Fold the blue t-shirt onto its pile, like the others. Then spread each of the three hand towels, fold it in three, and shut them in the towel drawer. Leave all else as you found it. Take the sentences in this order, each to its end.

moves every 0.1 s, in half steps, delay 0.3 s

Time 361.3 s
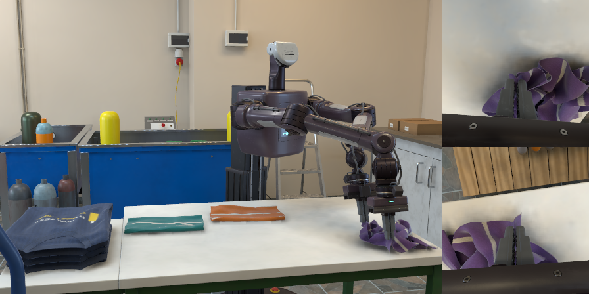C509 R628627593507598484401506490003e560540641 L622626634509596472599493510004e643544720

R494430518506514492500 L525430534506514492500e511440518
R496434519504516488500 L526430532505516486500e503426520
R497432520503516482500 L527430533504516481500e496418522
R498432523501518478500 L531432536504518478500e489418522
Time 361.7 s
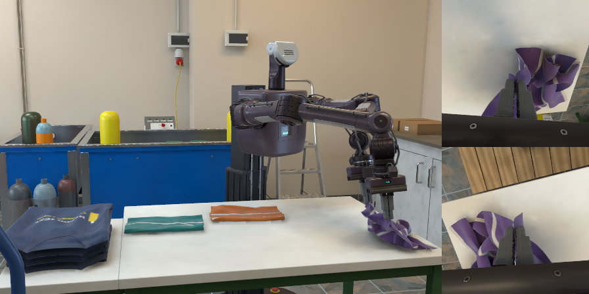C509 R627611596511599488401511500003e554532639 L627611640511596475599489500004e647533724

R498434523500520477500e444480485 L533434535504518478500e485418526
R498436526501520478500e449474491 L536434535504518478500e480420530
R501436528501518478500e451474495 L539434535504518478500e479428532
R500436530501518478500e454482495 L539434535504518478500e486444532
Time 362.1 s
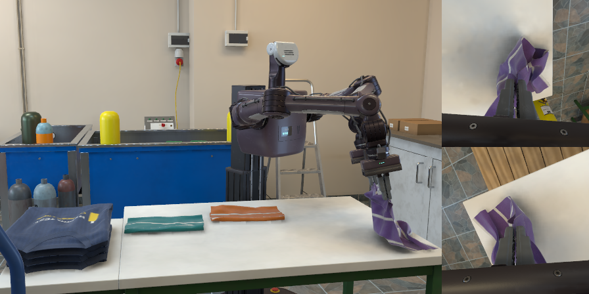C509 R627597600525596487405526514003e540526634 L634596647523594476595473486004e646514730

R500436530497518478500 L536436535502516477500e493456535
R500436530494520478500 L537436533498516476500e491452541
R501438536492520477500 L536436532497518475500e485446549
R501436538492518477500 L537434533495516476500e490454550
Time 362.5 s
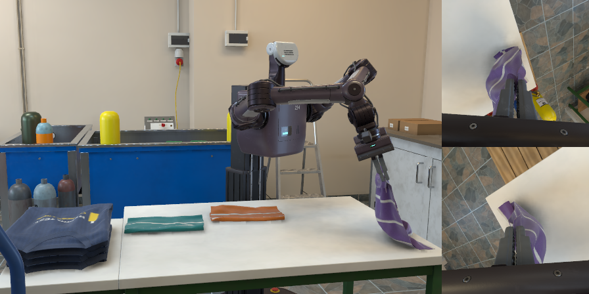C509 R627583606538591482413542527003e528522633 L642582654535590474587458473004e643500739

R500438540491518478500 L537436533494516475500e499466552
R500438540491520478500 L539436532495516474500
R500438543491520478500 L538436529495516474500
R500436543490518477500 L539434527494516475500
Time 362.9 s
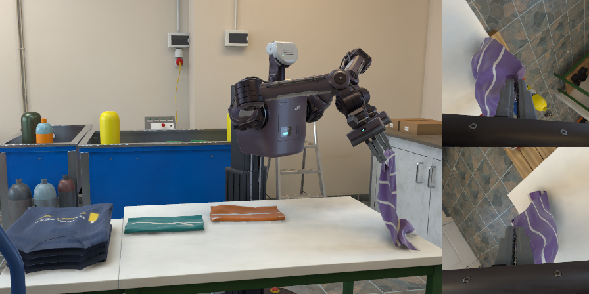C509 R627569613550581470427558536003e519520633 L650568660547581465573442465004e642489751

R500436543488520479500e499470512 L538434526491518478500
R502434544487522480500e510446523 L539434525490520480500
R503434545486522482500e517432533 L540434523487520480500e530506570
R502438544488520483500e521430538 L540436523487518480500e539520567
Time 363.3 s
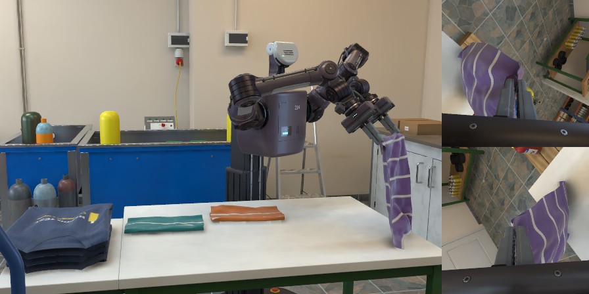C509 R627555622557569456444572541003e517515635 L659554666556569455556428459003e644485764

R500454533491516488500e519444534 L531452516491514486500e534524548
R500472520493510492500e516464525 L518470509494508491500e524520528
R498488506e509484512 L508486503498504496500
R496496499
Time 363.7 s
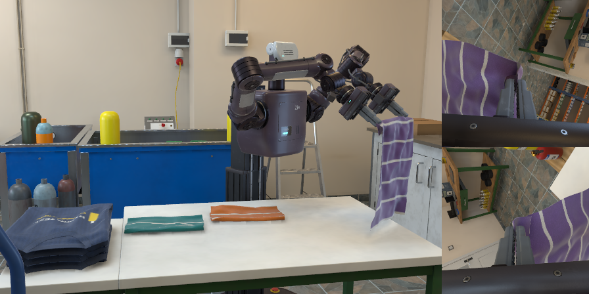C509 R628543631558558442459582541003e520501643 L667541670557558441541418459003e650488779

hold
hold
hold
hold
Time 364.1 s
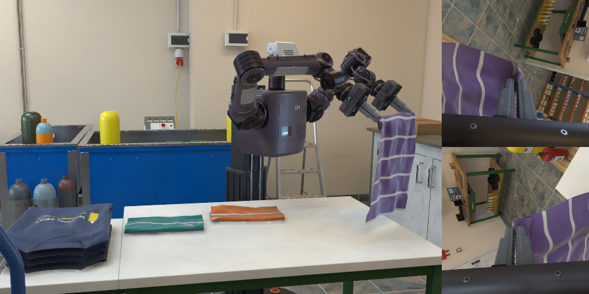C509 R628541632557556440461583540003e521499644 L668539670557556440539417459003e652489781

R499498502500502500500 L499496502
R497488500e506492499 L499488502e501492496
R497474500e503476500 L499474502e501476496
R496458502e503464500 L498458503e500464497
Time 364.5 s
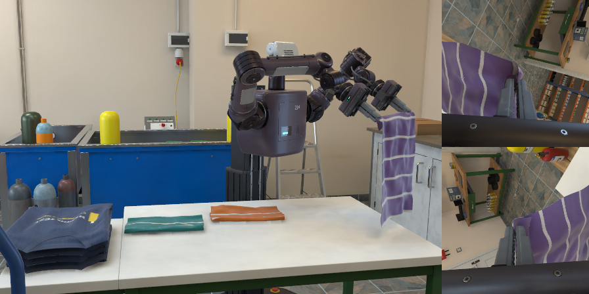C509 R628541632557556440462583541003e521499644 L668539670557556440539417459003e652489781

R498448503e502460501 L498448503e500460497
R498452503e503460500 L498450503e500462497
R499460502e503462500 L500460503e502462497
R499462502e502462497 L502462501e502462497
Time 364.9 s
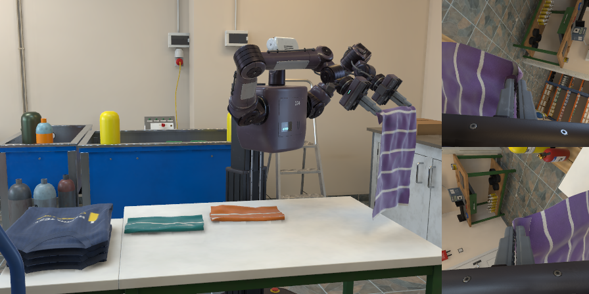C509 R628533632557556440462583541003e521492645 L668531670557556440539417459003e652482781

R497466500e502464497 L499466502e504462495
R497480500e504472495 L498480503e504470495
hold
hold
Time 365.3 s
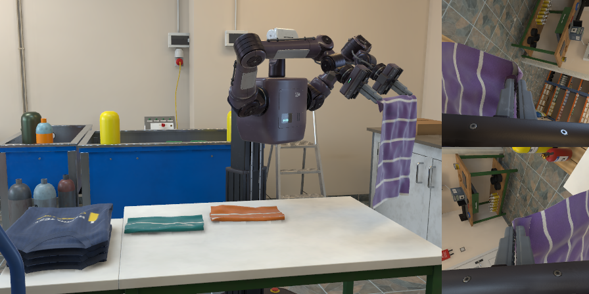C509 R628524632557556440462583541003e521483645 L668522670557556440539417459003e652473781

hold
hold
hold
hold
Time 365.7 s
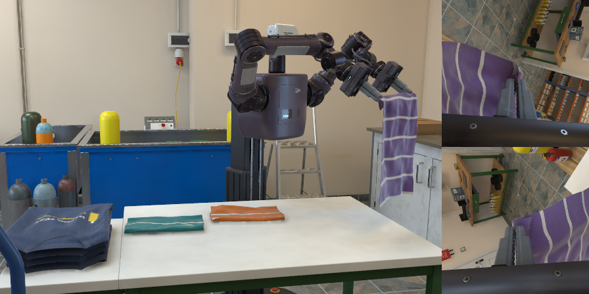C509 R628524632557556440462583541003e521482644 L668522670557556440539417459003e652471781

hold
hold
hold
hold
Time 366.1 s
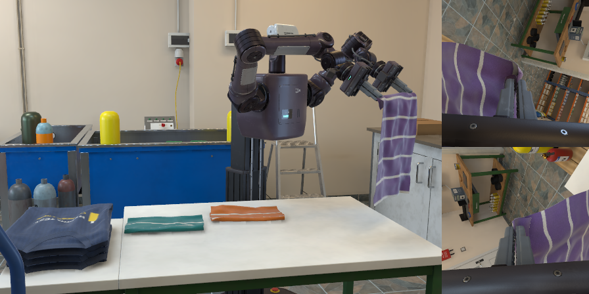C509 R628524632557556440462583541003e521482644 L668522670557556440539417459003e652471781

hold
hold
hold
hold
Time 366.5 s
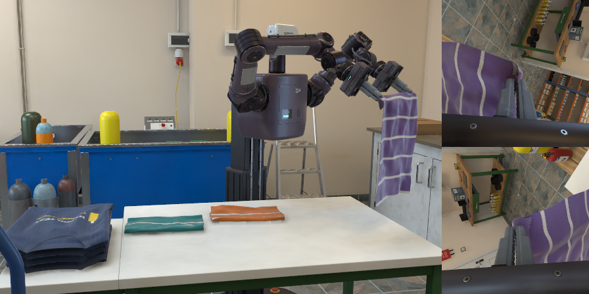C509 R628524632557556440462583541003e521482644 L668522670557556440539417459003e652471781

hold
hold
hold
hold
hold
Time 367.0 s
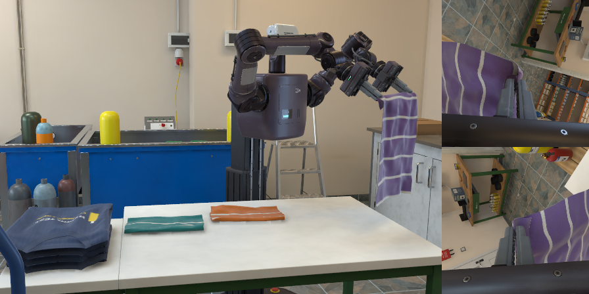C509 R628524632557556440462583541003e521482644 L668522670557556440539417459003e652471781

hold
hold
hold
hold
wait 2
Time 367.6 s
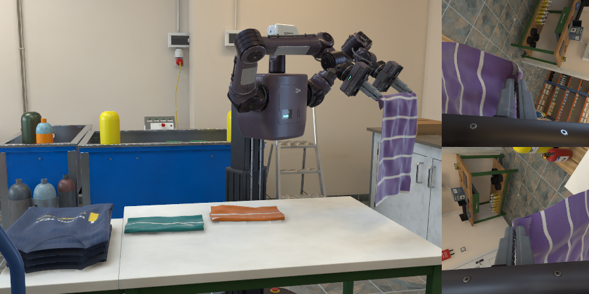C509 R628524632557556440462583541003e521482644 L668522670557556440539417459003e652471781

B497502496
B490510484
R496496505 B479520467
B470530452
L498492518 B463537442
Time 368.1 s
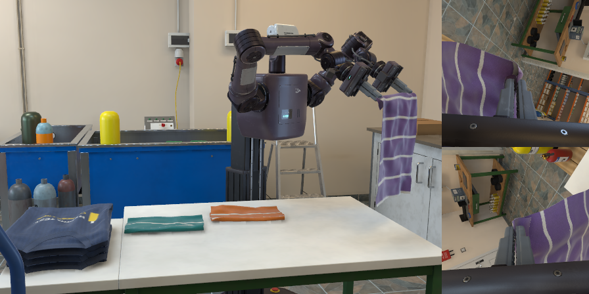C509 R625524631556556439462583542003e519481647 L666522669555557439538418458003e652471781

B460541436
B460541435
B464537440
B470530451
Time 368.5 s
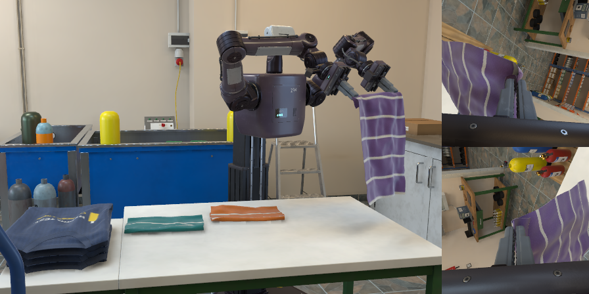C509 R604523644545556430470583547003e502481675 L651521673545556430530417453003e656471785

B479521465
B489511482
B497507491
B498514486
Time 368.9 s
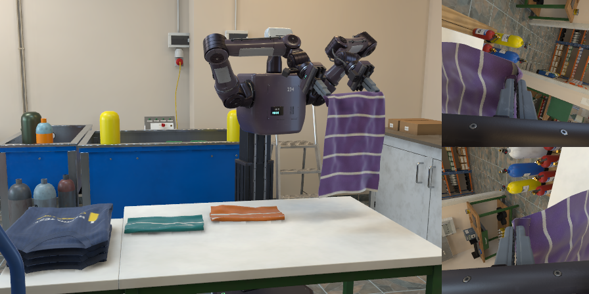C509 R588523655533556424477583551003e492482702 L639521678533556424523417449003e660471787

B496528473
B494541460
B492549453
B491552450
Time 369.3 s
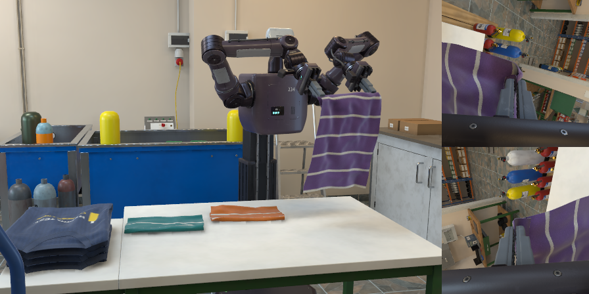C509 R584525655530556423481583553003e493482710 L636522675530557423520418447003e665471785

B492550451
B494544456
B495533466
B497520479
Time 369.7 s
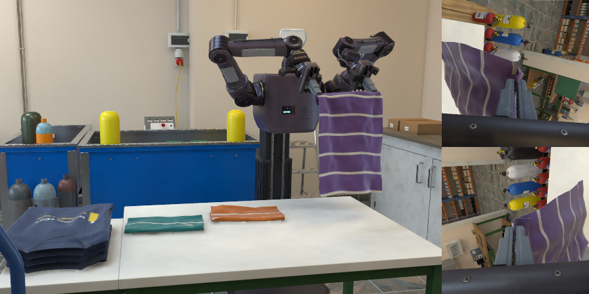C509 R585523667518556419488583554003e499481732 L639521679517556419512417446003e682471781

hold
hold
hold
hold
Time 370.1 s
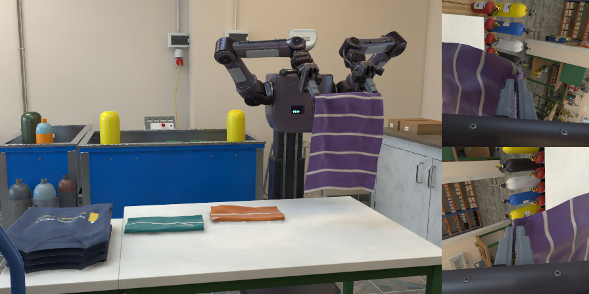C509 R584524669512556418492583555003e503482741 L638522677512556418508417444003e688471777

hold
hold
hold
hold
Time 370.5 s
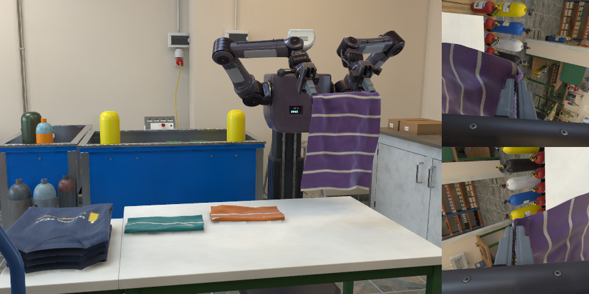C509 R582524669512556418492583555003e503481741 L637522677512556418508417444003e688471777

hold
hold
hold
hold
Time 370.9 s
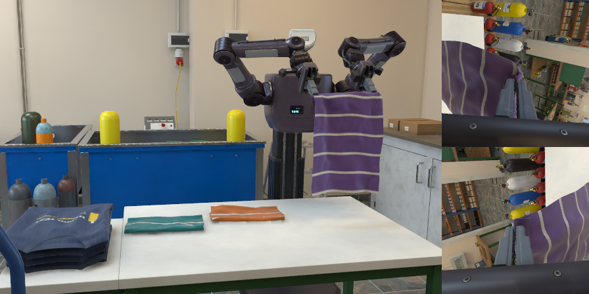C509 R583524669512556418492583555003e503481741 L638522677512556418508417444003e688471778

hold
hold
hold
hold
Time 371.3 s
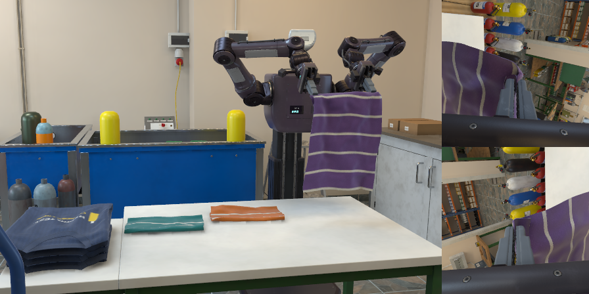C509 R583524669512556418492583555003e503481741 L638522677512556418508417444003e688471777

hold
hold
hold
hold
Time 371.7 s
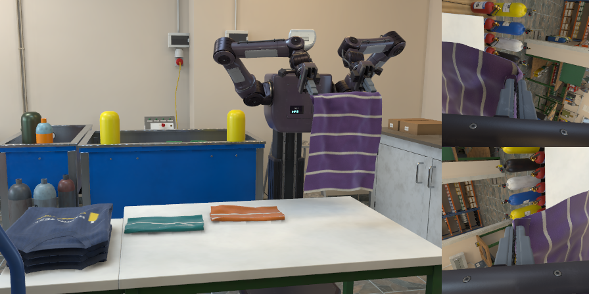C509 R583524669512556418492583555003e503481741 L638522677512556418508417444003e688471777

hold
hold
hold
hold
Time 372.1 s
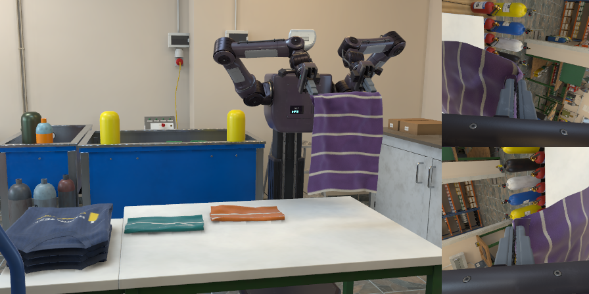C509 R583524669512556418492583555003e503481741 L638522677512556418508417444003e688471777

hold
R502500488e506494500 L503500486
R503502470e512490500 L505504468
R506506452e516498493 L508510452
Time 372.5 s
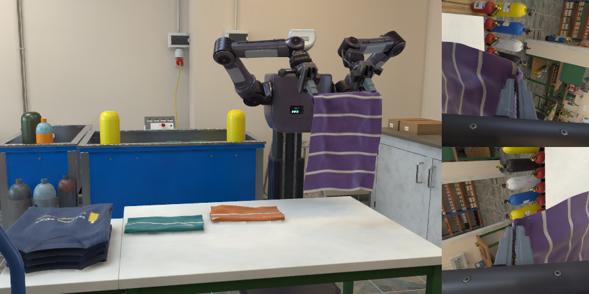C509 R583524669512556418492583555003e503481741 L638522677512556418508417444003e688471777

R506512440e519508483 L508516440
R506518436 L510520436
R504522438 L510522438
R504526442e519530467 L508526442498502500500
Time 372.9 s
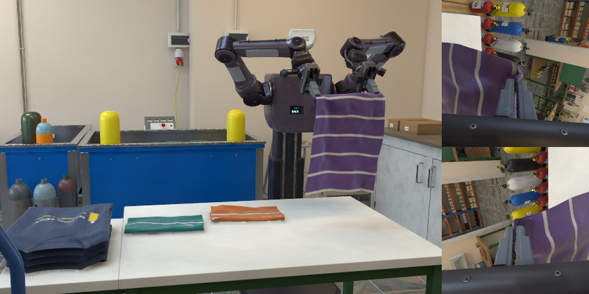C509 R584525659512556418492583556003e506481740 L639524667512556418508417444003e686473772

R506528446498502500500 L508530446
R506534448 L508536448
R506538448 L510540448e481524461
R506544452502500500500 L508546452500500498500e479524463
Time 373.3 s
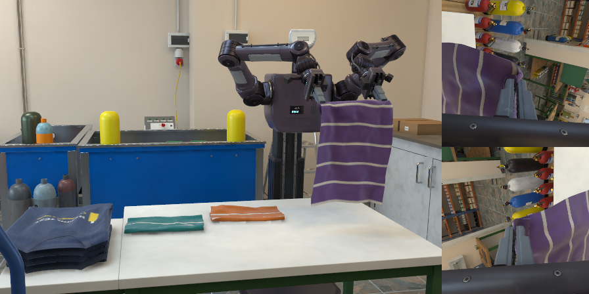C509 R585531646512556418492583556003e510486734 L641530653511556418508417444003e683477764

R504550458 L508550458502500500500e481528461
R503556464502500500500 L505556466504500500500e485532463
R503556472502500500500 L505558474504500500500
R500556496504500502500 L502556496504500500500e505540474
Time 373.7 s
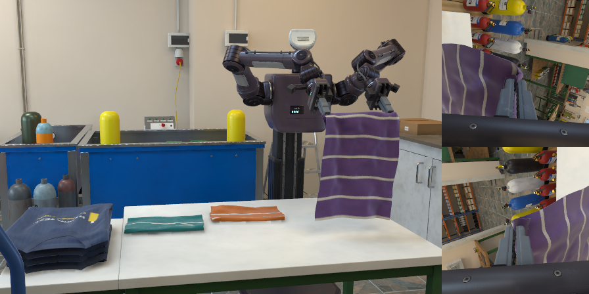C509 R587541635511557419492582557003e514491728 L642540642511557419508418444003e680482756

R495552524506500502500 L499550522504500500500e518534487
R492540548506502500500 L496540548506500500500
R490532562504502500500 L492530564506500500500
R490530566506500500500e484502505 L492530568506500500500
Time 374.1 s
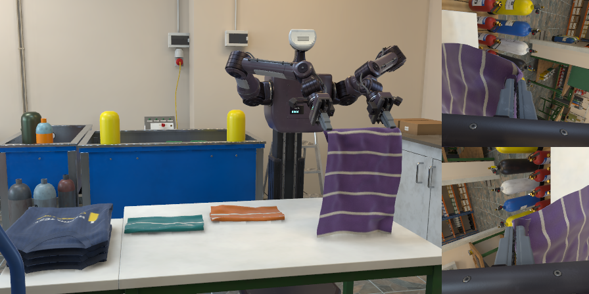C509 R587554632511560421491580559003e516495726 L643553640511560421508420441003e681489752

R490534564508500500500e488500506 L492536564508500500500
R490538560508500502500 L492538560508500500500
R492540558508500502500 L494540560508498502500e510502504
R492540558508500502500 L494540560508498502500e506502502
